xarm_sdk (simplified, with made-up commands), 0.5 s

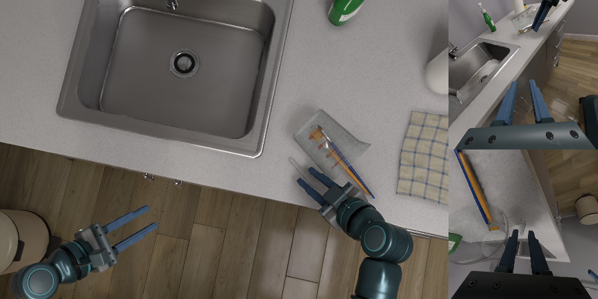R 664 -262 812, 56 37 -74, -61 79 -7, 21. L 614 69 853, 38 -73 -57, -92 -34 -18, 26. Camera 588 -87 1869, 14 -1 -99, -10 -99 -1
right.set_servo_cartesian([664.0, -262.1, 812.0, -175.0, 41.6, -139.0])
right.set_gripper_position(223)
left.set_servo_cartesian([614.3, 68.6, 852.6, -162.5, -52.9, -84.1])
left.set_gripper_position(276)

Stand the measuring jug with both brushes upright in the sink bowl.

right.set_servo_cartesian([665.9, -261.5, 800.4, -176.2, 37.5, -141.0])
left.set_servo_cartesian([614.3, 68.5, 852.6, -162.5, -52.9, -84.1])
